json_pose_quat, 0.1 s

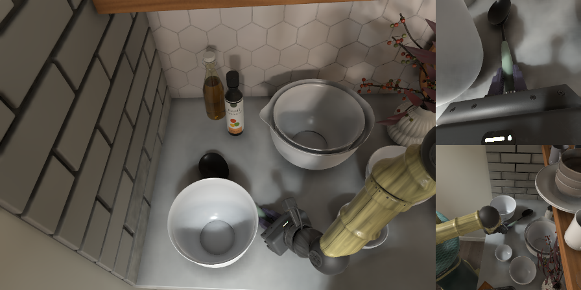R 125 565 19, 3 80 -60, 100 -3 1, 20. Camera -117 377 778, 34 47 -81, 74 -67 -8
{"arm": {"position": [0.125, 0.565, 0.019], "rotation": [0.306, -0.640, -0.626, -0.324], "gripper": 0.020}}

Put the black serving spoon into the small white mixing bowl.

{"arm": {"position": [0.131, 0.555, 0.064], "rotation": [0.310, -0.635, -0.632, -0.317], "gripper": 0.000}}
